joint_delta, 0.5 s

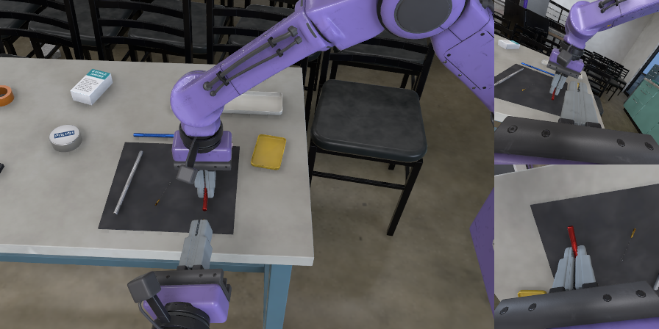R joints 136 -5 -6 90 25 -55 92, 554 -253 34, 0 0 -100, 100 9 0, 6. L joints 94 32 67 90 44 -45 81, 528 -76 149, 0 -100 0, -97 0 24, 2. Torso joints 704. Camera 434 296 693, 6 -68 -73, -100 -10 1

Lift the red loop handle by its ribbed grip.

R561600572509351447119494 L500500500500500500500498
